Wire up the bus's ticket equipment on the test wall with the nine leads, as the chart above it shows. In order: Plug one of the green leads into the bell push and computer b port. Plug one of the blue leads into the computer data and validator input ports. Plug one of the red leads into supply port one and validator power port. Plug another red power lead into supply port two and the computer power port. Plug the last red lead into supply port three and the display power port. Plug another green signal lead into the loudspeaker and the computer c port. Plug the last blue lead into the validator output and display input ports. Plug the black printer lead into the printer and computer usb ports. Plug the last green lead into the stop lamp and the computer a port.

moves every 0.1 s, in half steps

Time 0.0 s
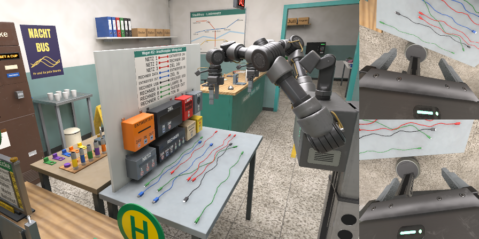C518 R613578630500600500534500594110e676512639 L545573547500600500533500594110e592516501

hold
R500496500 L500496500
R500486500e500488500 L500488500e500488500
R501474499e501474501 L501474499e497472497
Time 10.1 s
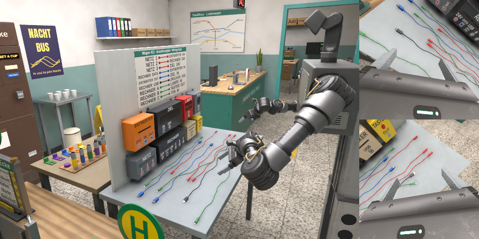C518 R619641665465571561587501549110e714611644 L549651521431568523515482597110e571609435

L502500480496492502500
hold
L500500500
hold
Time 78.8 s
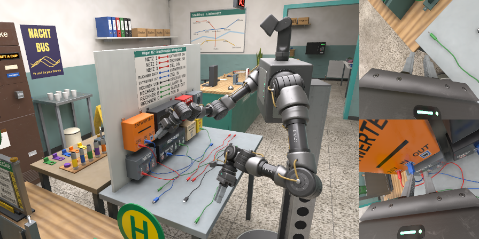C518 R468627561431572509553541575024e559603610 L539666470460582460489539591024e607618431

R538512550501510496500 L493500523503496503500
R555518574501514496500 L488498537502494504500
R564522584503516494500 L484498545503492505500
R571526591504518493500 L483500549506492505500
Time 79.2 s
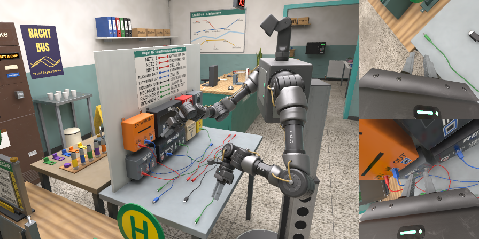C518 R478630574435574516560538570024e564610622 L537666477459582460484537592024e603622436

R573524590504520493500 L481500551506490505500
R573524590504518493500 L482500553506490505500
R573524592502518491500 L480500555505490507500
R574524594502518491500 L480500555505490507500
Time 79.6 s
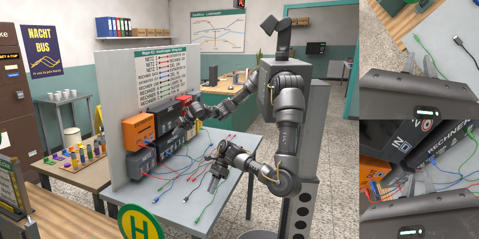C518 R494635593441577525571533563024e572615638 L533666488459582460476532592024e596627445

R574524591503520494500 L482500553506490505500
R574524591504520493500 L483500555506492505500
R574524591504518493500 L482500553506492505500
R571522588504518493500 L480500552507492507500
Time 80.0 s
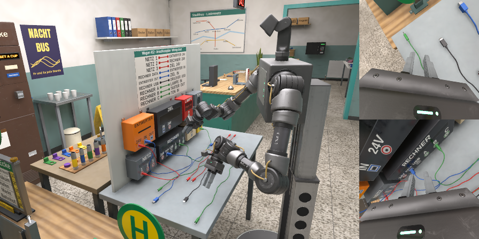C518 R510640612449579534580529553024e581618654 L529666500458582461469528591024e589630454

R574524591504518493500 L480502555509492508500
R573524590503518494500e566508564 L482502556510492507500
R573522590501518496500e571504564 L480500555510494507500
R574522588501516496500e570496566 L480500555510492507500
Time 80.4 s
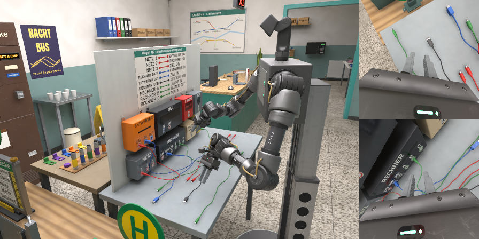C518 R525645631457580541587525543024e595619668 L525666511456582464462520591024e583632463

R573522587503516494500e569490564 L482500553510492507500
R571522588501518493500e568488559 L482500553509492508500
R571522588502518491500 L480500552507492507500
R573522587504518493500 L482500553507492507500
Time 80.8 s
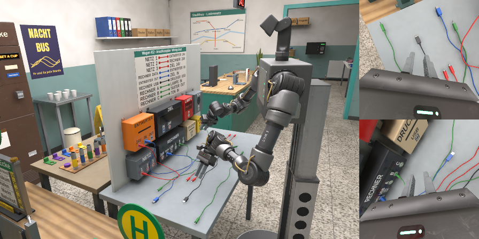C518 R539649647465582546592521533024e610616681 L522666522454582466457513589024e576632472

R573522587504520493500 L482500553507492507500
R574522588505520491500 L480500555506490505500
R574522585505518491500 L482500553507490504500
R574522588504518493500 L480500552506490505500
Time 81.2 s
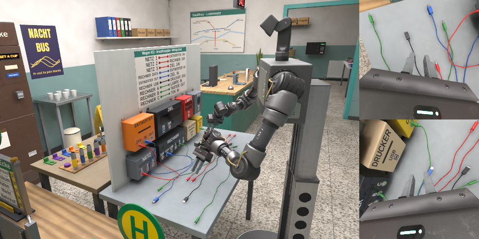C518 R557654668478582553597514519024e626611691 L517666535453582467449506586024e570631482

R573520587504518493500 L481500551504490504500
R574520585504520493500 L480498552503490505500
R574522585504520493500 L482500553503488505500
R573522587504518493500 L483502552503488505500
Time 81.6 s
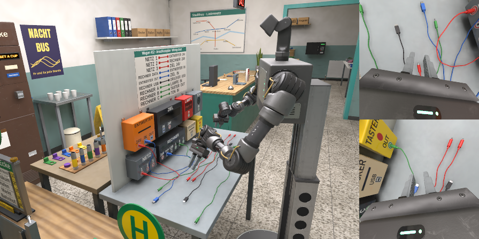C518 R573659686490582557599509506024e640604696 L513666546452581465442502582024e564628493

R573520587504518493500 L484506548503486503500
R574520585504518493500e554484503 L488514537503484503500
R574522585504518493500e553496491 L492524527503482503500
R573524584504518493500e553514477 L495532514500480503500
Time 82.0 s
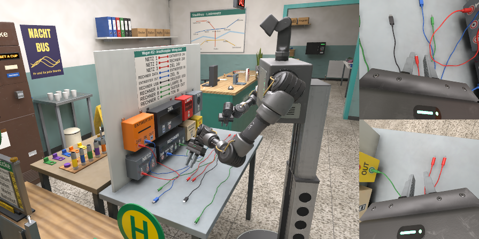C518 R589663704501581559600504493024e653602696 L510669554455580461433499574024e560625503

R569530578503522494500e546532464 L499536504500480500500
R554548557503530494500 L501536499500482500500
R533564532503534497500 L504534498500482500500
R513564512501532499500 L501528499499486499500
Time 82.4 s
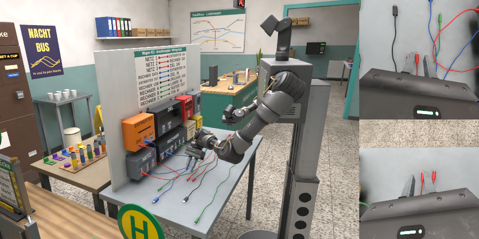C518 R601673716516580558596500473024e658611687 L511677555461580454423499564024e560625508

R503550500501526499500 L500520497499490499500
R501528496500516500500 L501510499500494500500
R500510497
R500502497500500500500
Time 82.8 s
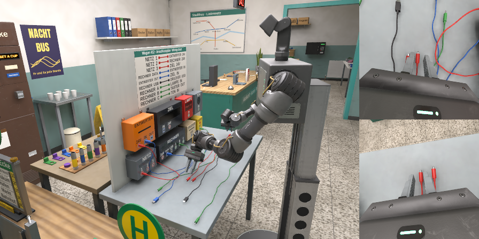C518 R601680717523580556592500461024e654616683 L510680554464580452420500560024e560624510

hold
hold
R499518501500510500500 L497518503499490499500
R501534501499520501500 L496534504499480499500
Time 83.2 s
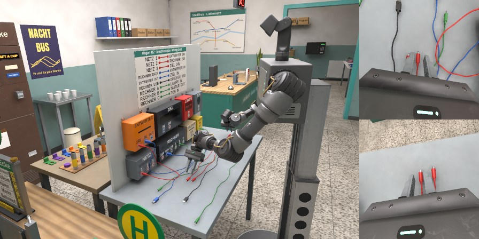C518 R601681717525579555591500459024e653617682 L511681554465580450418500558024e560624512

R500538500499518501500 L496538504500482500500
R500534500500510500500 L497532503500488500500
R500530500 L501530501
R501524499 L501526499
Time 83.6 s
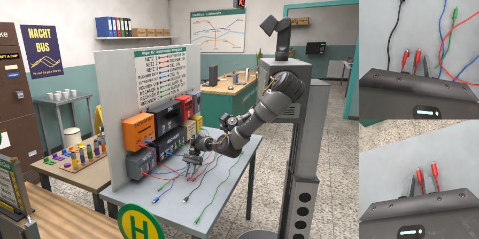C518 R601689717530580552587500451024e650624675 L510688555470579447413501549024e560622518

R501514499 L501516499
hold
hold
R500502500500502500477 L500502500501500499476
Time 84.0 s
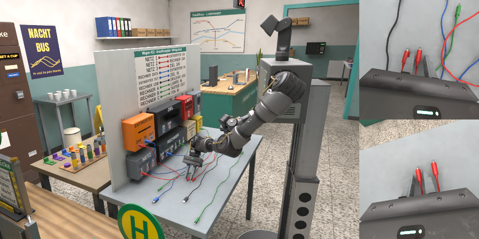C518 R601690717529580553587500451024e649625673 L510690555470579447413500549024e560622519

hold
R500502500500500500500
hold
hold
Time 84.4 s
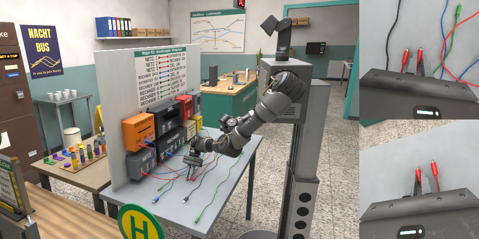C518 R602690717530580553587500451011e649625673 L510690555470580447413500549011e560622519

hold
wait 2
R496474502500488500500 L500482503500508500500
R490448499500478500500 L499460501500518500500
R473438479500470503500 L493444496499524501500
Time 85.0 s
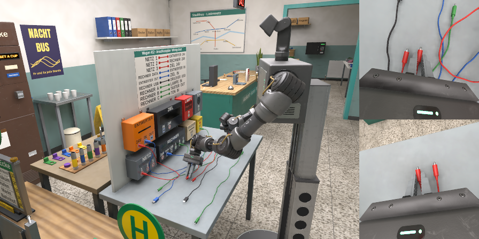C518 R600685717525580555591500458011e652621678 L510686556467580450416500555011e560623515

R455446454500468506500 L487444491497528503500
R437460433500468508500 L477452487495530503500
R425474422500468508500 L470464486493530505500
R421482418500470508500 L465472485493528505500
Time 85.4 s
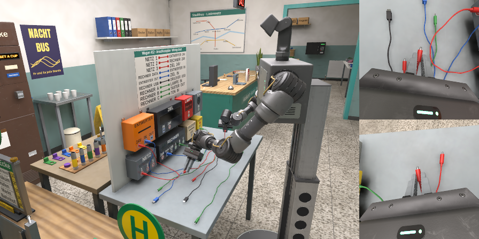C518 R588676704508580560598505480011e647610691 L506676553455577455430500571011e557623506

R422482416499472510500 L465476485495528506500
R423482415499470510500 L465476482495530506500
R422480414499470510500 L466476481495530506500
R420480412499470510500 L465476482493530505500
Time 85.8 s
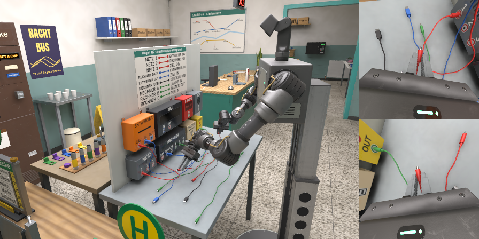C518 R574673690492579560599511499011e634606695 L499672551444574462445501583011e552620497

R419482414499470510500 L467476483493528505500
R419482414499470510500 L469480480493528505500
R422482414499470510500 L473486476493528505500
R423484412499470510500 L479492470493530502500
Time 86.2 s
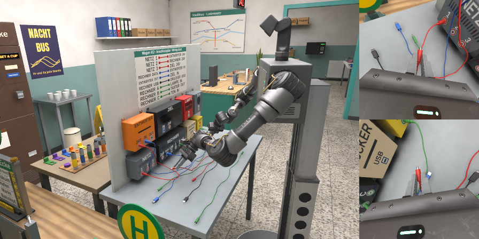C518 R555669670471578556596519523011e619606694 L492667546433569473466504594011e547615488

R423486412499470507500 L481496467492530500500
R422490411497470506500 L481500470490528499500
R425496413497472506500 L478502480489526498500e475466474
R425498413496470504500 L473502492488528495500e470462486
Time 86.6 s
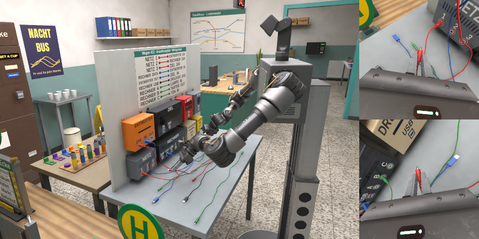C518 R538667651456576548587523543011e605609686 L487666540429568483487511598011e542609479

R425500413496470502500 L465502500488528495500e470462492
R426502412496470502500 L462502506488528495500e473466497
R424500411497470503500 L462502509490528493500e472464504
R426500412497470503500 L462502509490528493500
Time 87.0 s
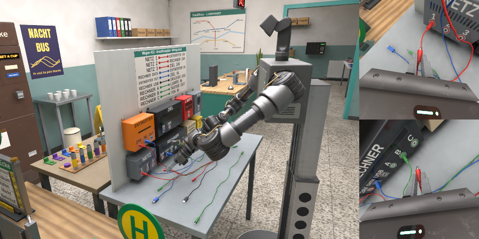C518 R522667632446577535576526560011e598617674 L479667541428569491508520598011e536601478

R427502410497470503500 L462500509488528492500
R429502412496470504500 L462500512487528494500
R427500413495472503500 L462502512488526495500
R427500413496472502500 L462500512490526493500
